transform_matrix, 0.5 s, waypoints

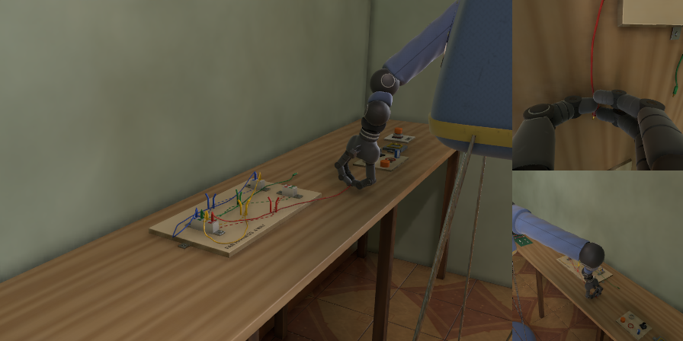R 572 -529 24, 32 -10 -94, 93 -15 33, 0, tips 0 -12 159, 15 3 158, -15 8 161. Base. Camera -66 1033 604, 52 -80 -31, -84 -54 0
matrix: 0.169 0.934 0.315 0.572 0.985 -0.146 -0.096 -0.529 -0.044 0.327 -0.944 0.024; gripper: 0.000; thumb: 0.000 -0.012 0.159; index: 0.015 0.003 0.158; middle: -0.015 0.008 0.161
base: 0.000 0.000 0.000

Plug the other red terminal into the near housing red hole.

matrix: 0.134 0.858 0.496 0.600 0.945 -0.262 0.197 -0.443 0.300 0.442 -0.845 0.076; thumb: 0.000 -0.008 0.157; index: 0.015 0.001 0.158; middle: -0.015 0.003 0.159
